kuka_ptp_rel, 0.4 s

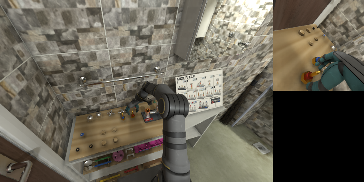R joints 20 39 15 83 30 68 -112, 513 27 70, 0 0 -100, 0 100 0, 45, tips 12 10 105, 20 68 105, 6 68 105. Torso joints 424. Camera 23 136 668, 75 -21 -63, -27 -96 0

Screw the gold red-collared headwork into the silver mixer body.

PTP_REL {A1 0.14, A2 2.88, A3 0.06, A4 0.59, A5 -0.20, A6 -2.52, A7 -2.31}
GRIP(45.4)
